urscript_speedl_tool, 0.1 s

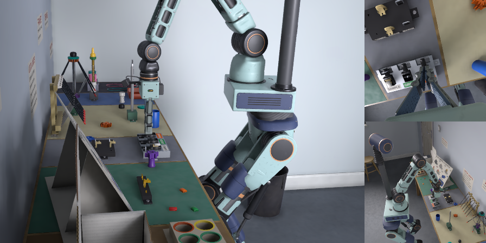R -102 529 1605, 1 100 0, -19 0 98, 2. Base. Camera 1322, 1 30 96, 100 -4 0

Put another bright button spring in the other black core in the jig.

speedl(in_tool([0.002, -0.001, -0.004, 0.00, 0.00, 0.00]), a=5)
rq_move(223)
set_base([0.000, 0.000, 0.00])
